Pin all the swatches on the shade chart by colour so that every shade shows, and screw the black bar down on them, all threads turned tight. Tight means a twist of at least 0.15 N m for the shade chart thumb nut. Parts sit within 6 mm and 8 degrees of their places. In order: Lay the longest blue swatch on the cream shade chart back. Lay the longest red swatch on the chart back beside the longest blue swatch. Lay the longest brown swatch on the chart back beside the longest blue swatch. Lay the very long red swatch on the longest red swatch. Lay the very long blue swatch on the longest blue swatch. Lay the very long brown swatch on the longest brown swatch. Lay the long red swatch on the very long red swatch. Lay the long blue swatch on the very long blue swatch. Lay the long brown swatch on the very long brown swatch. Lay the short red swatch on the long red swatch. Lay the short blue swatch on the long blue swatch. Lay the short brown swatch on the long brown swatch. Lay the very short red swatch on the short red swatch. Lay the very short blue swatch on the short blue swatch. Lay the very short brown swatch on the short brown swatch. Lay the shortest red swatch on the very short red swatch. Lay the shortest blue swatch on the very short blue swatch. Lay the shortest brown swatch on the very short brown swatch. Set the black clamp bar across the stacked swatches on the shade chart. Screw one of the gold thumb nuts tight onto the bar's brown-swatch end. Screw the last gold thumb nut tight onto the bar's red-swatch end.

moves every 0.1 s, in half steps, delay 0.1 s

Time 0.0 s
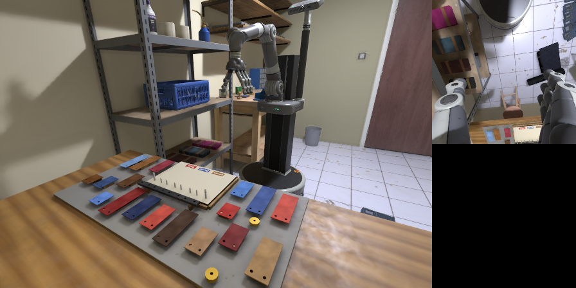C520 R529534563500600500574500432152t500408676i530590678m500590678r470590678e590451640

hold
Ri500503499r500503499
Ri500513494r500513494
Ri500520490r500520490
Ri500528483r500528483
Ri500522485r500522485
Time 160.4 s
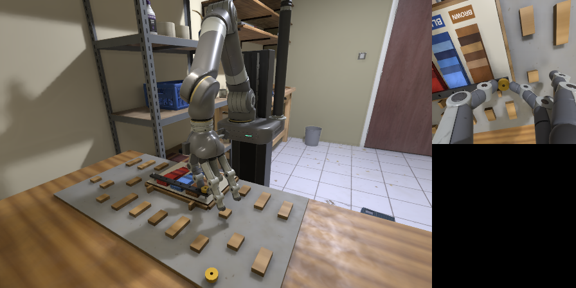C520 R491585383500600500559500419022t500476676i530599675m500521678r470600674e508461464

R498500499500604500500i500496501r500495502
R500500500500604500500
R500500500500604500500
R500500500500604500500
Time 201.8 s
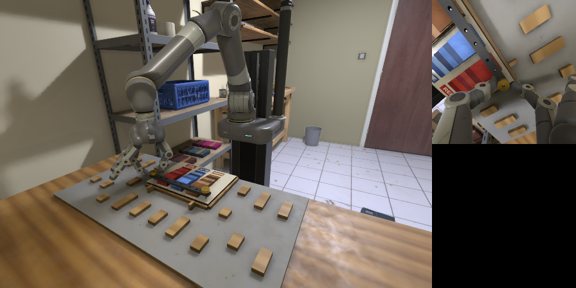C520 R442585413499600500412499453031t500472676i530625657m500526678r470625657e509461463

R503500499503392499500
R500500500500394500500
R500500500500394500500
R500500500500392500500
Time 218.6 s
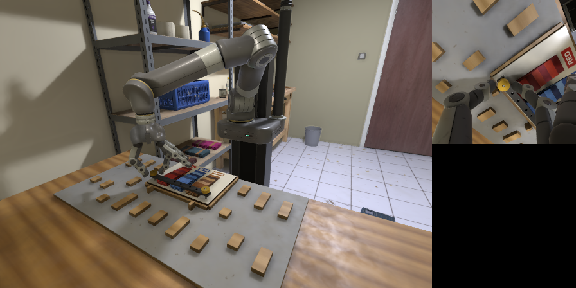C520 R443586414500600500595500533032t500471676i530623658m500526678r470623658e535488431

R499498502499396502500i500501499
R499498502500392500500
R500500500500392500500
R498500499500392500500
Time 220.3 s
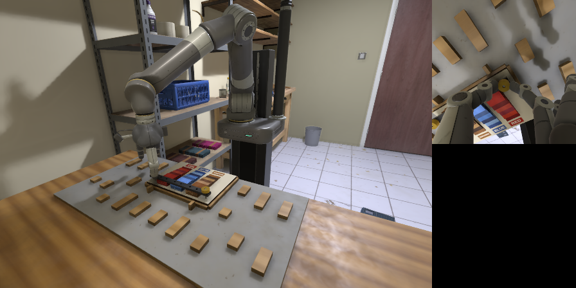C520 R442586414500600500461500592021t500476676i530621660m500520678r470618663e521469449

R500498500500548500500t500510496i500492506m500484494r500496503
R500500500500536500500t500511496i500492506r500499500
Ri500492505m500483493r500501499
Rt500512496i500492505m500481492
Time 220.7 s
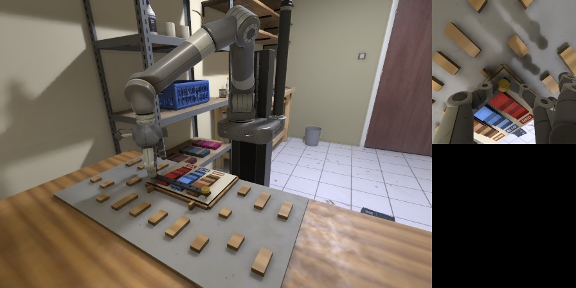C520 R442587414500600500484500599020t500477675i530612667m500520678r470607671e523471446

Rt500513495i500493504m500478491r500503498
R500498500500504500500t500514495i500493504
R500498500500518500500i500494503
R500500500500534500500i500495502
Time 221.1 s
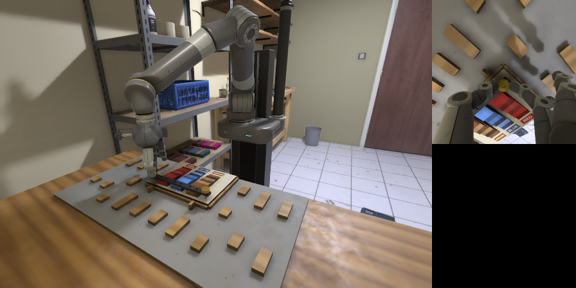C520 R442586414500600500485500599019t500477675i530603673m500520678r470604673e524471446

R500500500500536500500i500496502
R500500500500530500500i500496502
R502500501498518499500
hold
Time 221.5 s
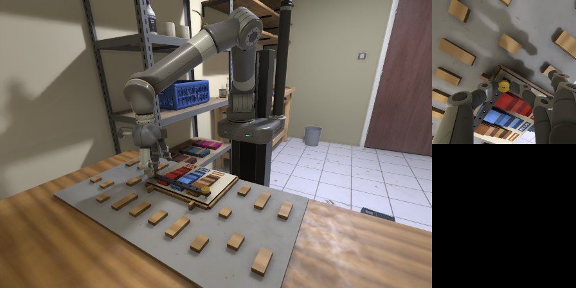C520 R442586414500600500508500600020t500477675i530597675m500520678r470605672e525473444

hold
R504500500500518500500
R504500500500534500500
R505500498501534498500
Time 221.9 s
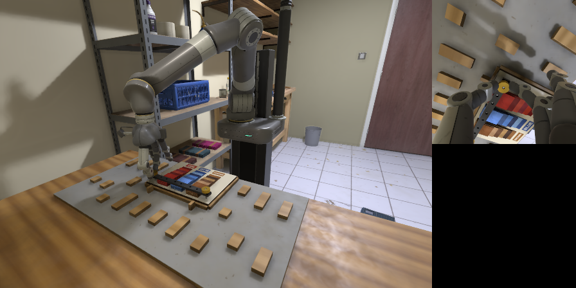C520 R442586414500600500516500599019t500477675i530596676m500519678r470605672e526473443

R505500498501528498500
R505500498500518500500
hold
hold
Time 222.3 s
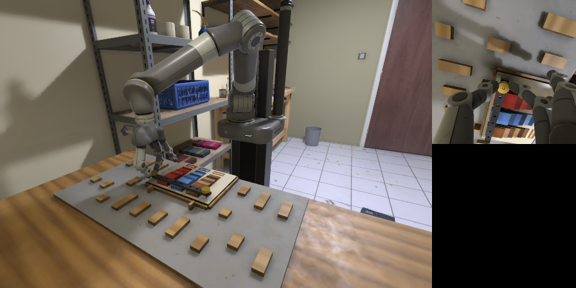C520 R442586414499600500536500593019t500477675i530596676m500519678r470605672e528476441

hold
R500500500500500500500
hold
hold
hold
R500500500
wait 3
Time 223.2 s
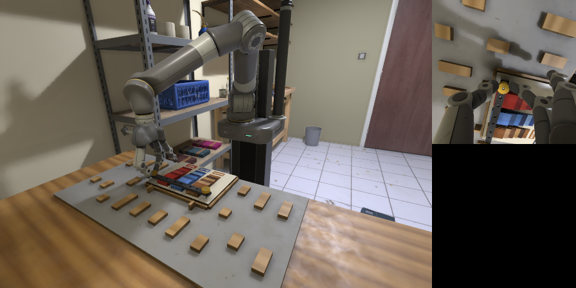C520 R441586414499600500536500593019t500477675i530596676m500519678r470605672e528476441

Rt500510496i500499500m500485494r500502499
Rt500503499i500499500m500495499r500501500
Rt500499500i500501500m500501500
Rt500498500i500501500m500502500
Rt500497500m500503500
Rt500496500m500503500
Ri500502499m500504500r500502499
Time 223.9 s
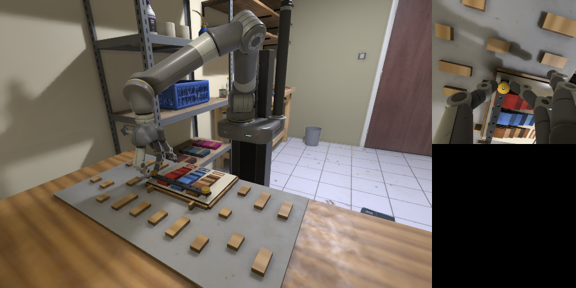C520 R441586414499600500536500593024t500475676i530596676m500522678r470605673e528476441

Rt500498500i500512493r500509494
Ri500517490r500508495
Ri500516490r500513491
Ri500516489r500511491
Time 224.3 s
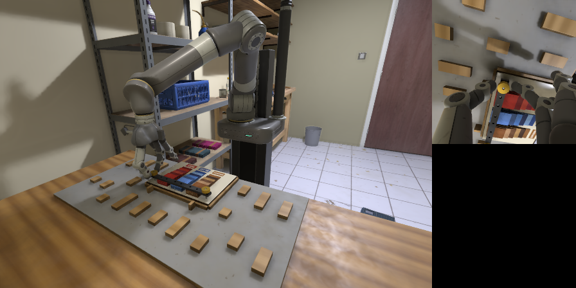C520 R441586414499600500536500593030t500472676i530605671m500526678r470611669e528476441

Ri500513490r500511491
Rt500499500r500508493
Ri500505496r500505496
Rr500503497
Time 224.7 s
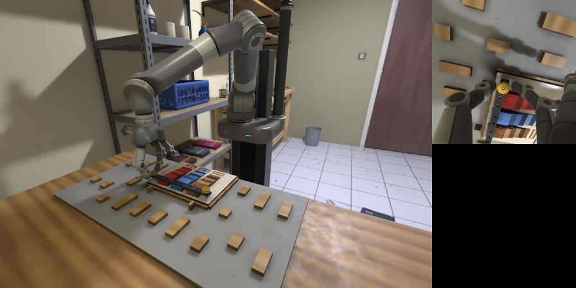C520 R441586414499600500536500593031t500472676i530622659m500526678r470621660e528476441

Ri500501499
hold
R500498500
R505490498
